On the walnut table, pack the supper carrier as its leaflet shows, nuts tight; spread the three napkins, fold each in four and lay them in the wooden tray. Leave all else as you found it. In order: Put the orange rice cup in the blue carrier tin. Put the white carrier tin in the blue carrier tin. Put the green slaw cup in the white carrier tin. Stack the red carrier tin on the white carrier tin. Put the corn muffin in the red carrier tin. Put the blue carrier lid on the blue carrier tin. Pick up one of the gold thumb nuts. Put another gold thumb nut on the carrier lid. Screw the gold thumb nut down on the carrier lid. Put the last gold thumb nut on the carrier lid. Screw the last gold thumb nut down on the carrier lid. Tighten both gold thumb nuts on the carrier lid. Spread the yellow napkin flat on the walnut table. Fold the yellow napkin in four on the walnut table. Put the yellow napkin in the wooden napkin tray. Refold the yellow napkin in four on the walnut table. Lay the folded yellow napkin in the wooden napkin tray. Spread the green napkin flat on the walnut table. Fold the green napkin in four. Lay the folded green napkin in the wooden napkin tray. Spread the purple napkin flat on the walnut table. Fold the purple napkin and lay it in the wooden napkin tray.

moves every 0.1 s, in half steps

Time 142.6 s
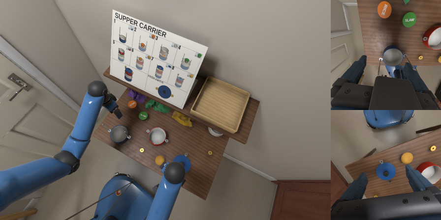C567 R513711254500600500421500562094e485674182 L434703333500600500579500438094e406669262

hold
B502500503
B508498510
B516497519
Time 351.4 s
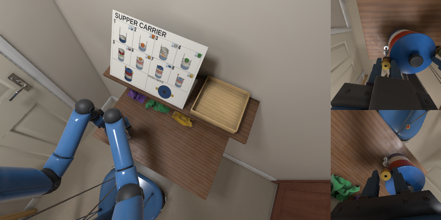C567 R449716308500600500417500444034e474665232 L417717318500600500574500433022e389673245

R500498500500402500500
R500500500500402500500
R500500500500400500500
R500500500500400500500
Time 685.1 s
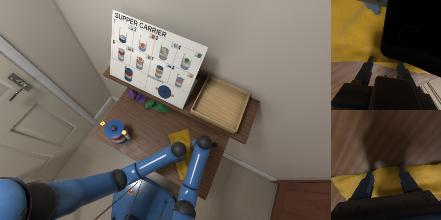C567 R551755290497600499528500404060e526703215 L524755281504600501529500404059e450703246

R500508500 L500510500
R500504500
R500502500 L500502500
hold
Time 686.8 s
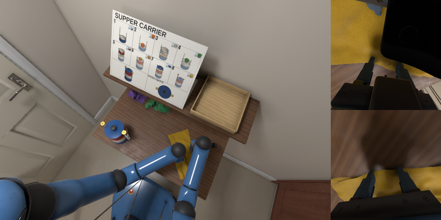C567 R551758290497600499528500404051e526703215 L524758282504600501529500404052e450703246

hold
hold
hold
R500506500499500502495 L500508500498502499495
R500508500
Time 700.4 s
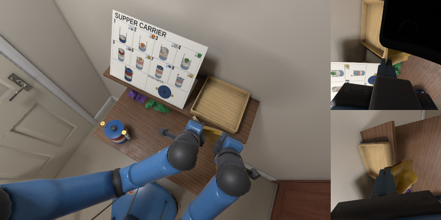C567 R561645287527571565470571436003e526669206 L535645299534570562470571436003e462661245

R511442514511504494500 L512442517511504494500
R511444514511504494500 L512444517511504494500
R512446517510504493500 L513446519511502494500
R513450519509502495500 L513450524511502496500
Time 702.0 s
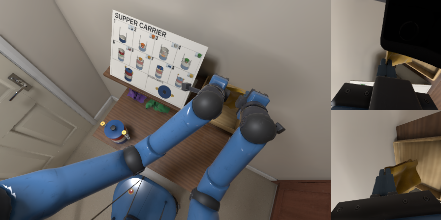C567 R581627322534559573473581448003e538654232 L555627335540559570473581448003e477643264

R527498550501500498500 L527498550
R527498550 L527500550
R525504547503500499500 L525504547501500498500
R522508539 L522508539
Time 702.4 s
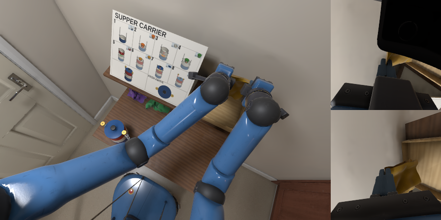C567 R587628333534558574473581448003e541649237 L561627346540558571474582449003e480637269

R515514529 L515514529
R509520519 L509520519
R506524511 L506524511
R506526507 L506526507
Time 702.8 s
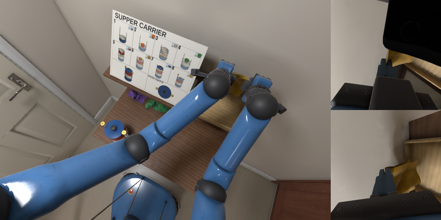C567 R589632338534558574473582449003e542648238 L564632351541558571474582449003e480635271

R504524506 L504526506
R504522506 L502520505
R502514505 L502514505
R501508503 L501508503
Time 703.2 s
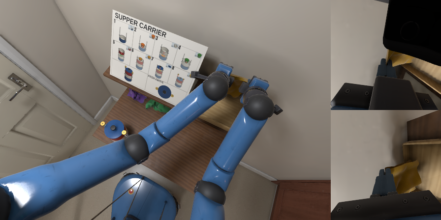C567 R590637340535558574474582449003e541649237 L565637353541558571474582449003e480636271

hold
hold
hold
hold
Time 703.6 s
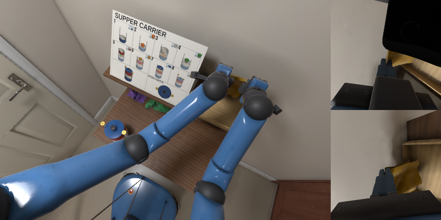C567 R590637340535558574474582449003e541649237 L564637353541558571474582449003e480636271

hold
hold
R498498499
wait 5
R500502500 L500502500
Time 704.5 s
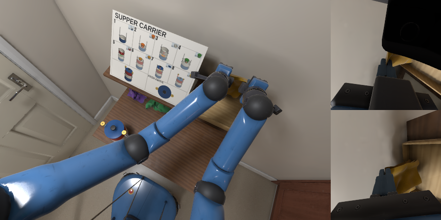C567 R590637340535558574474582449003e541649237 L565637353541558571474582449003e480636271

R500504500 L500506500
R500510500 L500512500
R500516500 L500516500
R501520498 L500520500
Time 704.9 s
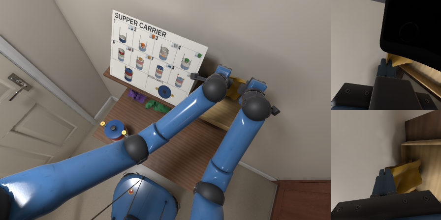C567 R590640340535558574474582449003e541650236 L565640353541558571474582449003e479637271

R499522497 L498522499
R496524494 L496524494
R495522491497500501500 L493522490497502501500
R493522486 L493520486
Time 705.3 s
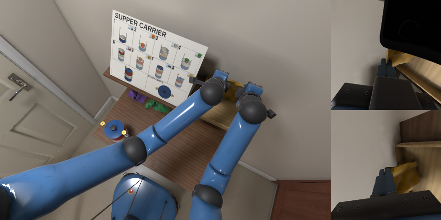C567 R590645339534559573473581448003e540652234 L564645352541558570473581448003e478639270

R492522483496500503500 L492522485496500503500
R491522482495500502500 L491524482496498503500
R490522480495500502500 L490522480495500502500
R489524477495500502500 L489524477494500504500
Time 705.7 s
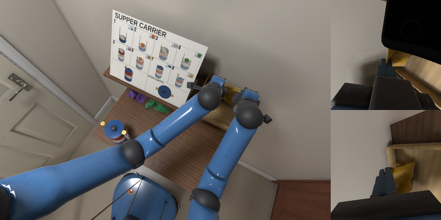C567 R588650334533562571472579445003e538655231 L562651348540562568472579445003e476642268

R487524476494500504500 L487524476494500504500
R487526476494502504500 L487524476495500502500
R487524476495502502500 L488526474496500503500
R486524474495500502500 L488524474496500505500
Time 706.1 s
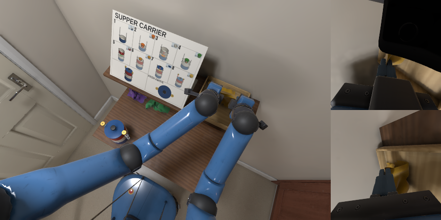C567 R585656329533565568470576442003e536658227 L559656342538565566470576442003e473646265

R486524474494500504500 L486524474494500504500
R488524474494500504500 L485524475494500504500
R487524476494500504500 L487526476494500504500
R487524476 L489524477495500502500
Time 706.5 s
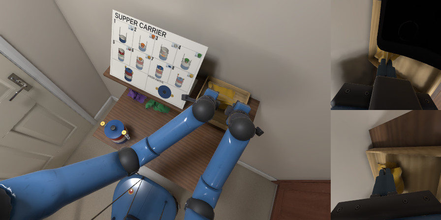C567 R582662323531569565468572439003e534660223 L556662337537569563468572439003e471649262

R489524477495500502500 L489522477495500502500
R489520477494500504500 L487520476495500502500
R488518479494500504500 L489518477495500502500
R490518480496500503500 L490518480496500503500
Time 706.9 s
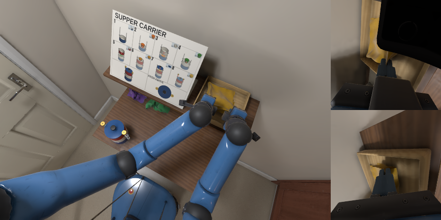C567 R579666319529572563467569436003e533663219 L554666332536572560467570436003e468652260

R489518482496500503500 L489516482496500503500
R491514482496500503500 L490514484496500503500
R493512486496500500500 L493512486496500503500
R495508491497500501500 L496508489
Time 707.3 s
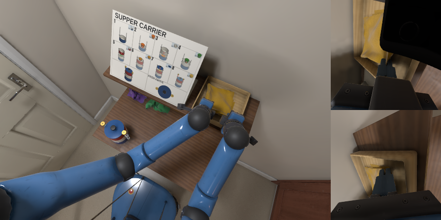C567 R578669315528574561466567434003e531664216 L552669328534574558466567434003e467654258

R496504494 L496506494497500501500
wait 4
R500500500500500500510 L500500500500500500510
R500500500500500500507 L500500500500500500507
hold
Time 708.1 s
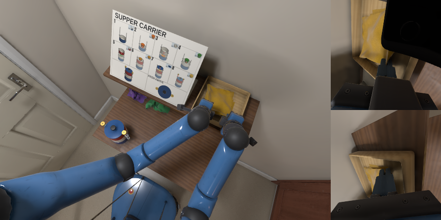C567 R577670315528574561466567434003e531665216 L552670328534574557466567434003e467654258

hold
hold
L500498500500500500497
hold
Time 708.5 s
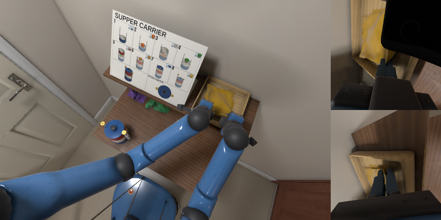C567 R577670315528574561466567434009e531665216 L552670328534574557466567434005e467654258

L500498500500500500505
hold
hold
hold
hold
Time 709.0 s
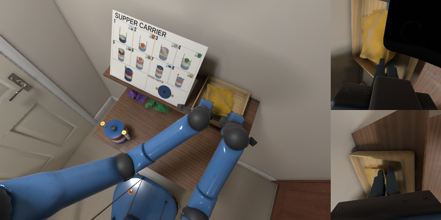C567 R577670315528574561466567434009e531665216 L552670328534575557466567434010e467654258

R500498500500500500507 L498500499500500500506
hold
hold
hold
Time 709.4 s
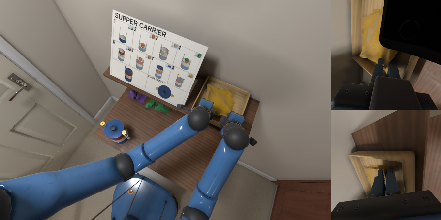C567 R577670315528574561466567434009e531665216 L552670328534575557466567434016e467654258

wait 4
L501498498
R499498497
R497496496498500499500 L497496496
R496494494497500501500 L496492494497500501500
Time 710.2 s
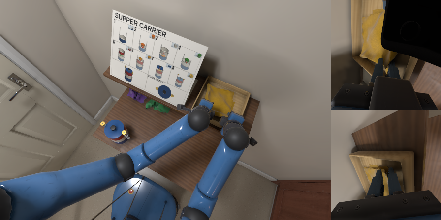C567 R577669314528574561466567434016e531665216 L552670328534575557466567434016e466655258

R495490491496500503500 L496490489
R494488489496500503500 L494488489496500503500
R493488488495500502500 L493488488496500503500
R493486488495500502500 L494486489495500502500
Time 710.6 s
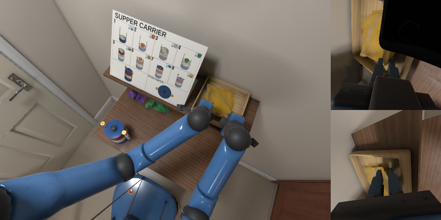C567 R576667312527577558465564432016e531664217 L550667325533577555465564432016e467654258

R494484489 L494486489495500502500
R494484489497500501500 L493482490
R494480489496500503503 L493478488497500501503
R494472489 L493472488
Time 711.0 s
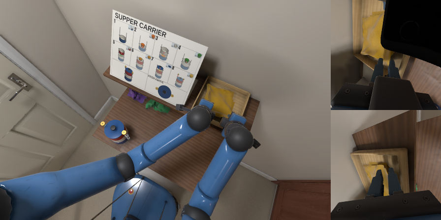C567 R575664310526578556464562430016e532664218 L549664323532578553464562430016e468654258

R494466489 L494468489499500502504
R493466490 L494466489
R493466490 L494466489
R494468489 L493468490
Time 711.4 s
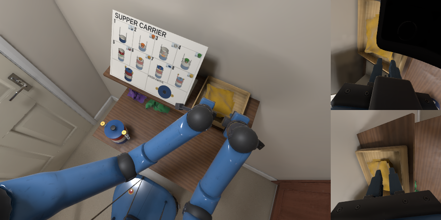C567 R573656307525579556463562430019e533662220 L548656320532579553464562430020e469652258

R495472491 L494474493
R495482496 L498482495
R497490496500500500503 L499490497500500500503
hold
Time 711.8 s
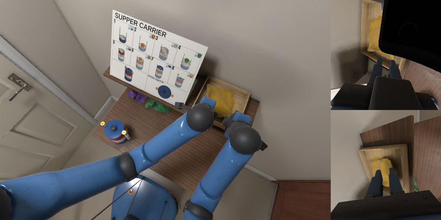C567 R573652306525579556463562430019e533662221 L547652319532579553464562430020e471652258

hold
hold
R500500500
hold
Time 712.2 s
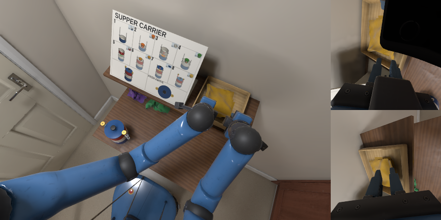C567 R573652306525579556463562430022e533662221 L547652319532579553464562430023e471652258

hold
hold
R499504502
R501508503501498498500
R502512505501494498500
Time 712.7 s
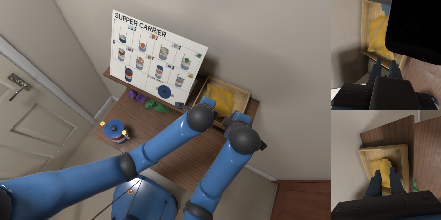C567 R573653306525578557465562430022e533662221 L547652319532579553464561430023e471652258

R503516508501492498500
R503520508501492498500
R503522508502492496500
R503522508502492496500
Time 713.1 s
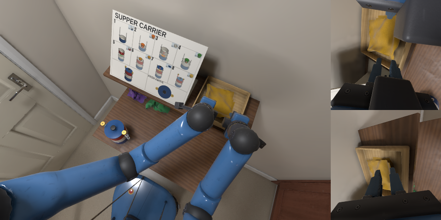C567 R574658308523578559471563428022e533663219 L547652319532579553464561430023e471652258

R502522510501492498500
R504520511501494498500
R504520511501496498500
R504520511
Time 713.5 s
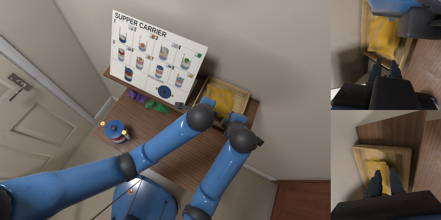C567 R574663311522577560474564427022e533664218 L547652319532579553464562430023e471652258

R505520513
R505518513
R505518513
R505518513
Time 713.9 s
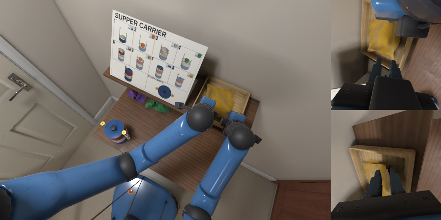C567 R575666314522577560474564427022e533663218 L547652319532579553464561430023e471652258

R503518512
R502512510
R502506505
hold
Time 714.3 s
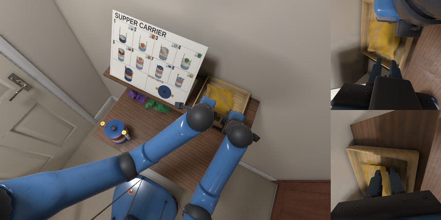C567 R576670316522577560474564427022e533663218 L547652319532579553464561430023e471652258

R500500500
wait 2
R498500499500500500495
hold
R500500500500500500495
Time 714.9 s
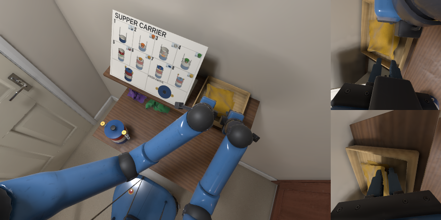C567 R576670316522577560474564427017e532663218 L547652319532579553464561430023e471652258

R500498500500500500495
hold
R500500500500500500496
R500500500
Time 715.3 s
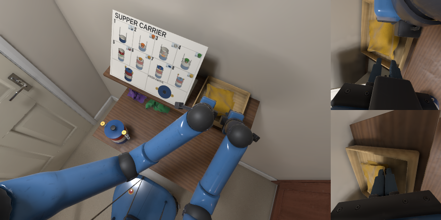C567 R576670316522577560474564427007e532663218 L547652319532579553464562430023e471652258

R500498500500500500497
hold
hold
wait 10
R499500497
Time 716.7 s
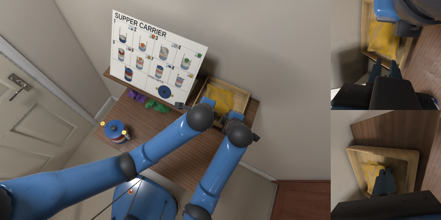C567 R576669316522577560474564427003e533663218 L547652319532579553464561430023e471652258

hold
R499502497495502502500
R498502495489506504500
R495504491487508505500
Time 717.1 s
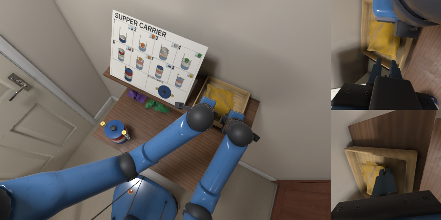C567 R576670315522580557472561426003e533663219 L547652319532579553464562430023e471652258

R495504491486508507500
R495504491486506507500
R495504491486506507500
R495504491486508507500
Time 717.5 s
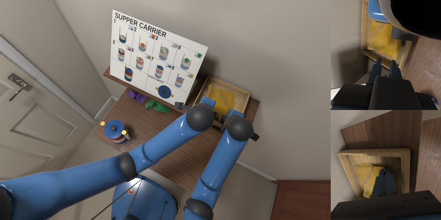C567 R575671313521586547465551422003e534661223 L547652319532579553464562430023e471652258

R497504492487508505500
R497504492487506505500
R497504492489506506500
R497504492489506506500
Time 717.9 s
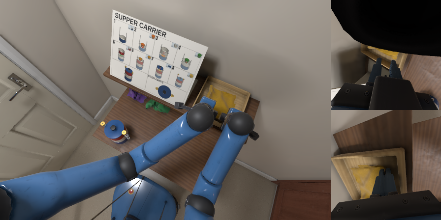C567 R574671312519590538459543419003e535659226 L547652319532579553464562430023e471652258

R497504492489506506500
R498504495489506506500
R499504497491504505500
R499504497
